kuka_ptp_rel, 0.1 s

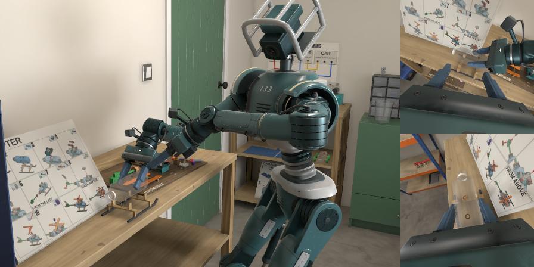R joints 53 10 -55 85 -137 64 8, 572 77 949, 47 53 -70, 75 -66 1, 51. L joints 98 63 -100 128 -126 46 52, 492 156 1044, 67 -39 -63, -49 -87 1, 74. Torso joints 408. Base. Camera 693 1364 1423, -25 -94 -24, -97 26 2

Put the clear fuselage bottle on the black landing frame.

R: PTP_REL {A1 0.26, A2 -0.38, A3 0.04, A4 -0.74, A5 0.47, A6 0.17, A7 -0.19}
R: GRIP(49.0)
